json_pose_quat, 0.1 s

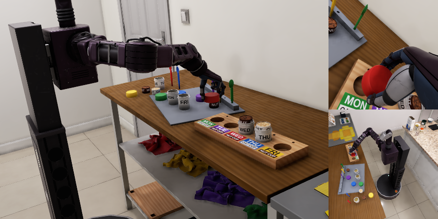R 462 -341 131, -1 0 -100, 99 -13 -1, 52, tips 13 5 105, 20 69 105, 5 70 105, -9 36 47, -18 35 43. Base. Camera -260 -1392 549, 42 84 -34, 88 -47 -9
{"arm": {"position": [0.462, -0.341, 0.131], "rotation": [0.003, -0.750, -0.661, 0.001], "gripper": 0.052, "thumb": [0.013, 0.005, 0.105], "index": [0.020, 0.069, 0.105], "middle": [0.005, 0.070, 0.105], "ring": [-0.009, 0.036, 0.047], "little": [-0.018, 0.035, 0.043]}, "base": [0.000, 0.000, 0.000]}

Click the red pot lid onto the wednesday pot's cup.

{"arm": {"position": [0.471, -0.402, 0.130], "rotation": [-0.002, -0.773, -0.634, 0.003], "gripper": 0.038, "thumb": [0.014, 0.023, 0.104], "index": [0.019, 0.059, 0.104], "middle": [0.005, 0.061, 0.104], "little": [-0.018, 0.035, 0.042]}}
